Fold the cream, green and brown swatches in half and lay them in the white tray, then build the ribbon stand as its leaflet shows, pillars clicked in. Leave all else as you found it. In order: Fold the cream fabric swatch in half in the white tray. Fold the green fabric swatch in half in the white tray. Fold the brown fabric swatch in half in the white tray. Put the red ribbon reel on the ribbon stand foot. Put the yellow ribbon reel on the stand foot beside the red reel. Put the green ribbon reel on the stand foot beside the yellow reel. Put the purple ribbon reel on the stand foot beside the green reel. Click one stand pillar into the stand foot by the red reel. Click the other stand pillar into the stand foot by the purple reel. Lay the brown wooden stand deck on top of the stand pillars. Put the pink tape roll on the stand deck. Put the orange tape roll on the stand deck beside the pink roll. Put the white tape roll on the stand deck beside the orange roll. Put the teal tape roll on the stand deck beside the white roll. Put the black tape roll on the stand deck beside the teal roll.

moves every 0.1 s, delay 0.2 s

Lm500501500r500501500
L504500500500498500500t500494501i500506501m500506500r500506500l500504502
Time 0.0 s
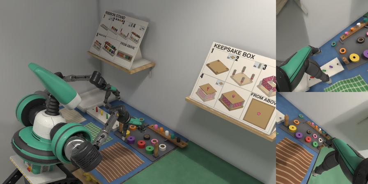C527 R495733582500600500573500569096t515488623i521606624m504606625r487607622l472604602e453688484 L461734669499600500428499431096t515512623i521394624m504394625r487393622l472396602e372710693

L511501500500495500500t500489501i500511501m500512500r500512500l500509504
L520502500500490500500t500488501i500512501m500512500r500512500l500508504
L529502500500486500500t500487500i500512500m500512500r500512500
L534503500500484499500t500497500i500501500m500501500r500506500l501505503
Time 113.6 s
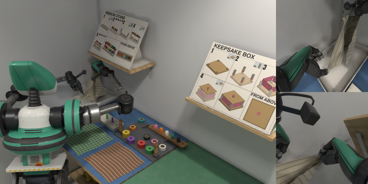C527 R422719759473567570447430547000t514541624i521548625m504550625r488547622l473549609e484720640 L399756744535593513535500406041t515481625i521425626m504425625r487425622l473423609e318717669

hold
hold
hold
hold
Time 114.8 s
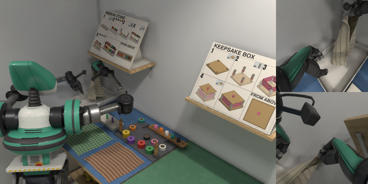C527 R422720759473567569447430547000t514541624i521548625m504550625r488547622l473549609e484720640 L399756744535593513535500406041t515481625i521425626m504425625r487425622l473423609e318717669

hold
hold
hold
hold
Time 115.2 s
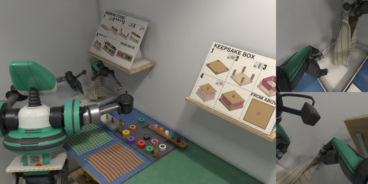C527 R422719759473567569447430547000t514541624i521548625m504550625r488547622l473549609e484720640 L399756744535593513535500406041t515481625i521425626m504425625r487425622l473423609e318717669

hold
hold
hold
hold
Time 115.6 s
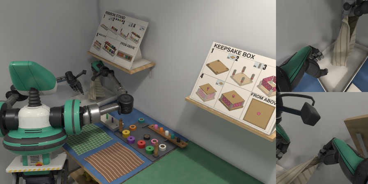C527 R422719759473567569447430547000t514541624i521548625m504550625r488547622l473549609e484720640 L399756744535593513535500406041t515481625i521425626m504425625r487425622l473423609e318717669

hold
hold
hold
hold
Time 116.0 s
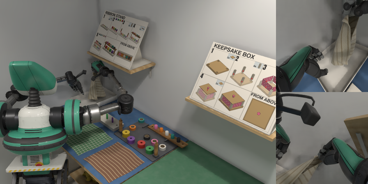C527 R422719759473567569447430547000t514541624i521548625m504550625r488547622l473549609e484720640 L399756744535593513535500406041t515481625i521425626m504425625r487425622l473423609e318717669

hold
hold
hold
hold
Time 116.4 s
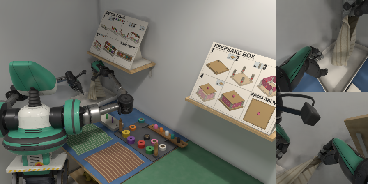C527 R422719759473567569447430547000t514541624i521548625m504550625r488547622l473549609e484720640 L399756744535593513535500406041t515481625i521425626m504425625r487425622l473423609e318717669

hold
hold
hold
hold
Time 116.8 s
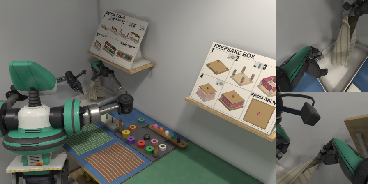C527 R422719759473567569447430547000t514541624i521548625m504550625r488547622l473549609e484720640 L399756744535593513535500406041t515481625i521425626m504425625r487425622l473423609e318717669

hold
hold
hold
hold
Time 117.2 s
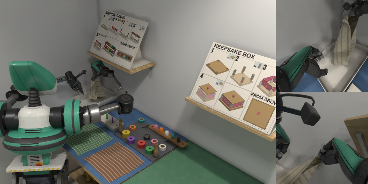C527 R422719759473567569447430547000t514541624i521548625m504550625r488547622l473549609e484720640 L399756744535593513535500406041t515481625i521425626m504425625r487425622l473423609e318717669

hold
hold
hold
hold
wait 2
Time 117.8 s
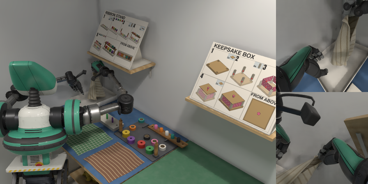C527 R422719759473567569447430547000t514541624i521548625m504550625r488547622l473549609e484720640 L399756744535593513535500406041t515481625i521425626m504425625r487425622l473423609e318717669

hold
hold
hold
R498495498
R497491497
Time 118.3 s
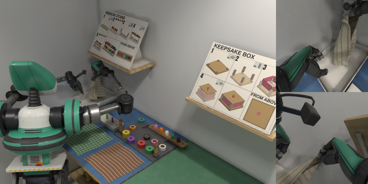C527 R422719759473567569447430547000t514541624i521548625m504550625r488547622l473549609e484720640 L399756744535593513535500406041t515481625i521425626m504425625r487425622l473423609e318717669

R498491497
hold
hold
hold
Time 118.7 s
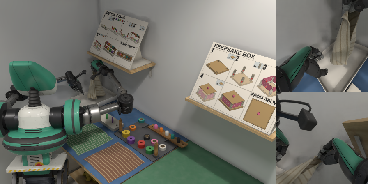C527 R421717758473567569447430547000t514541624i521548625m504550625r488547622l473549609e484720640 L399756744535593513535500406041t515481625i521425626m504425625r487425622l473423609e318717669

hold
B498503500
B492509499
B485517497
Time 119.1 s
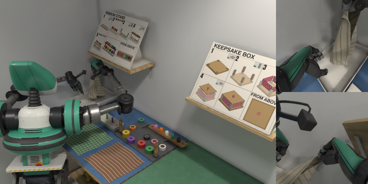C527 R421717758473567569447430547000t514541624i521548625m504550625r488547622l473549609e484720640 L399756744535593513535500406041t515481625i521425626m504425625r487425622l473423609e318717669

B479524495
R497496496501500499500 B474531494
B468538493
B463543492
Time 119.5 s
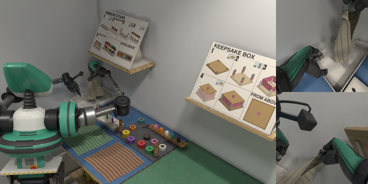C527 R415717749474567570447430547000t514541624i521548625m504550625r488547622l473549609e476720630 L393756735535593513534500406041t515481625i521425626m504425625r487425622l473423609e311717661

B460547491
B458550491
B456553491
B455553491
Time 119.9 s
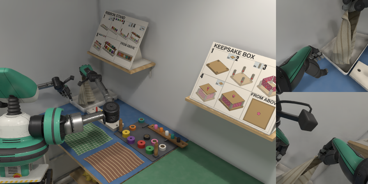C527 R402717730476567571448430548000t514541624i521548625m504550625r488547622l473549609e460720610 L380756717535593512532500405041t515481625i521425626m504425625r487425622l473423609e296717645

B456552490
B458549491
B461546491
R501501501 B465541493
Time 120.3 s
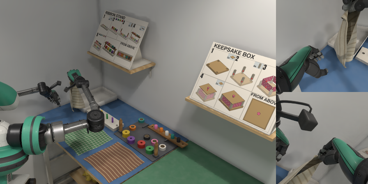C527 R386717709478567571449430550000t514541624i521548625m504550625r488547622l473549609e442720588 L364756697536593511529500404041t515481625i521425626m504425625r487425622l473423609e278717627

B470536493
B475529495
B481522496
B488514498
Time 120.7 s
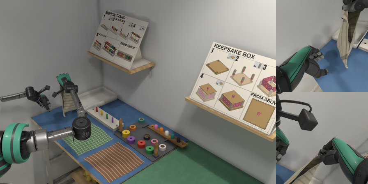C527 R375717695479567572450430551000t514541624i521549625m504550625r488547622l473549609e428720572 L352756683536593510527500404041t515481625i521425626m504425625r487425622l473423609e265717615

hold
hold
hold
hold
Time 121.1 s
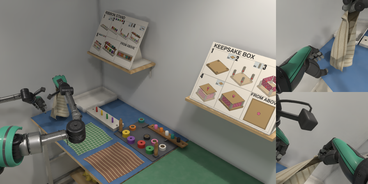C527 R372717692480567572450430551000t514541624i521549625m504550625r488547622l473549609e425720569 L349756680536593510527500404041t515481625i521425626m504425625r487425622l473423609e262717612

hold
hold
hold
hold
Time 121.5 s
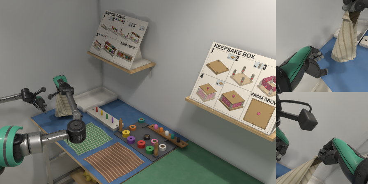C527 R372717692480567572450430551000t514541624i521549625m504550625r488547622l473549609e425720569 L349756680536593510527500404041t515481625i521425626m504425625r487425622l473423609e262717612

hold
hold
hold
hold
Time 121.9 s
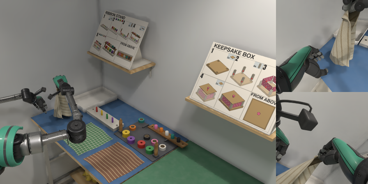C527 R372717692480567572450430551000t514541624i521549625m504550625r488547622l473549609e425720569 L349756680536593510527500404041t515481625i521425626m504425625r487425622l473423609e262717612

hold
hold
hold
hold
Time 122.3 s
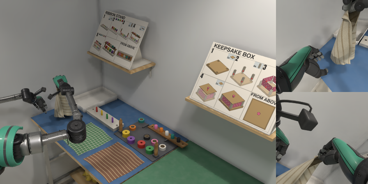C527 R373717692480567572450430551000t514541624i521549625m504550625r488547622l473549609e425720569 L349756680536593510527500404041t515481625i521425626m504425625r487425622l473423609e262717612

hold
hold
hold
hold
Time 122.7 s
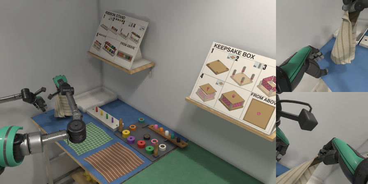C527 R373717692480567572450430551000t514541624i521549625m504550625r488547622l473549609e425720569 L349756680536593510527500404041t515481625i521425626m504425625r487425622l473423609e262717612

hold
hold
hold
hold
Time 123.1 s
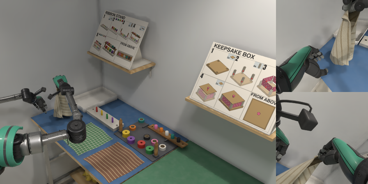C527 R373717692480567572450430551000t514541624i521549625m504550625r488547622l473549609e425720569 L349756680536593510527500404041t515481625i521425626m504425625r487425622l473423609e262717612

hold
hold
hold
hold
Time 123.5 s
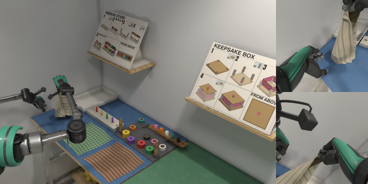C527 R373717692480567572450430551000t514541624i521549625m504550625r488547622l473549609e425720569 L349756680536593510527500404041t515481625i521425626m504425625r487425622l473423609e262717612

hold
hold
hold
hold
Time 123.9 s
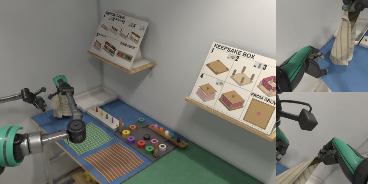C527 R373717692480567572450430551000t514541624i521549625m504550625r488547622l473549609e425720569 L349756680536593510527500404041t515481625i521425626m504425625r487425622l473423609e262717612

hold
hold
hold
hold
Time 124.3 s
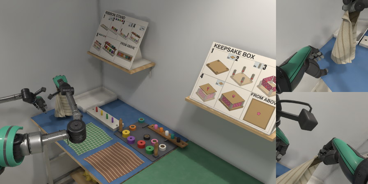C527 R373717692480567572450430551000t514541624i521549625m504550625r488547622l473549609e425720569 L349756680536593510527500404041t515481625i521425626m504425625r487425622l473423609e262717612

hold
hold
hold
R501499500499501500500 L498499500500498500500
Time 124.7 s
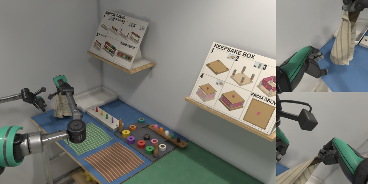C527 R373717692480567572450430551000t514541624i521549625m504550625r488547622l473549609e425720569 L349756680536593510527500404041t515481625i521425626m504425625r487425622l473423609e262717612

R501500501498503500500 L495499500500495500500
R501500502497505500500 L492500501500492500500
R502501503496507500500 L490501501499490500500
R503501503496507500500 L489500501499489499500
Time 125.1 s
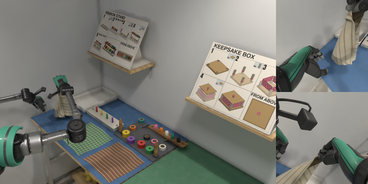C527 R373717693482568571452431555000t514541624i521549625m504550625r488547622l473549609e425719569 L348756680535593512533500406041t515481625i521425626m504425625r487425622l473423609e262717612

R503501503496507501500 L490500501499488499500
R503501503496508501500 L489500502499488500500
R504501504496508500500 L490500502499488500500
R504501504495508500500i497481491 L489500502500489500500
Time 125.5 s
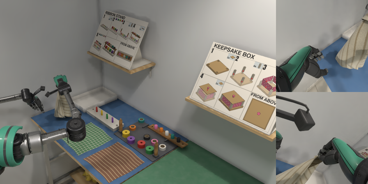C527 R375718694489572568459434563000t514541624i521549625m504550625r488547622l473549609e424718571 L343756681534593516548498412041t515481625i521425626m504425625r487425622l473423609e263717612

R504501504495508500500 L489500501500489500500
R503501503496508500500 L489501501499488500500
R504501503496507500500 L490500501499488500500
R503505504496506500500 L492500501499491500500
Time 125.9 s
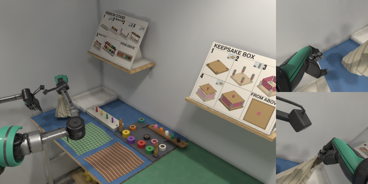C527 R377719696497577564467438572000t514541624i522549625m504550625r488547622l473549609e423717573 L339756682531593521561497421041t515481625i521425626m504425625r487425622l473423609e264717611

R504510505496505500500 L494500501500494500500
R503518504497503500500 L496500500500496500500
R503521505497501500500e499500502 L499500500
R504523507498499499500
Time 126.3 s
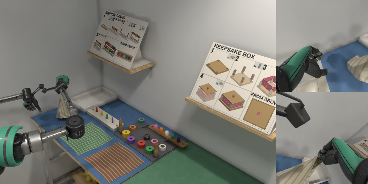C527 R378723697501580560472442577000t514541624i522549625m504550625r488547622l473549609e422717575 L336757682529593524569497428041t515481625i521425626m504425625r487425622l473423609e265717611

R506522509498498498500
R506522510498497498500
R507520510498497498500
R506517509498497498500
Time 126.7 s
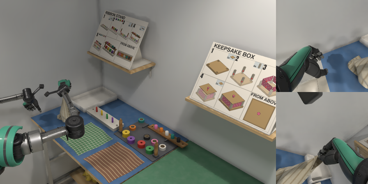C527 R381732701501582558469445578000t514541624i522549625m504550625r488547622l473549609e421718577 L336757682529593524569497428041t515481625i521425626m504425625r487425622l473423609e265717611

R504512507
R502506503
hold
hold
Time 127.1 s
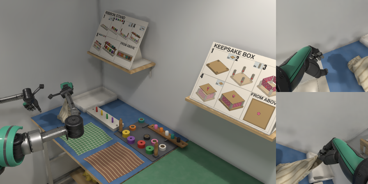C527 R382738704501583556466448578000t514541624i522549625m504550625r488547622l473549609e420719578 L336757682529593524569497428041t515481625i521425626m504425625r487425622l473423609e265717611

hold
hold
hold
hold
